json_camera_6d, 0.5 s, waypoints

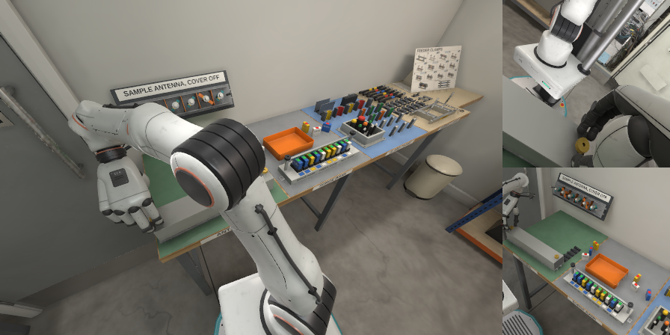R -298 144 564, 0 71 70, 49 61 -62, 33, tips 21 39 177, 33 94 178, 9 94 178, -14 58 90, -31 56 82. Base. Camera 611, 0 -70 -71
{"arm": {"position": [-0.298, 0.144, 0.564], "rotation": [0.871, -0.348, 0.346, 0.491, 0.611, -0.621], "gripper": 0.033, "thumb": [0.021, 0.039, 0.177], "index": [0.033, 0.094, 0.178], "middle": [0.009, 0.094, 0.178], "ring": [-0.014, 0.058, 0.090], "little": [-0.031, 0.056, 0.082]}, "base": [0.000, 0.000, 0.000]}

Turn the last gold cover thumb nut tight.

{"arm": {"position": [-0.300, 0.142, 0.558], "rotation": [0.134, -0.707, 0.695, 0.991, 0.085, -0.105], "gripper": 0.033, "thumb": [0.021, 0.039, 0.177], "index": [0.033, 0.094, 0.178], "middle": [0.009, 0.094, 0.178], "ring": [-0.014, 0.057, 0.094], "little": [-0.031, 0.055, 0.084]}, "base": [0.000, 0.000, 0.000]}
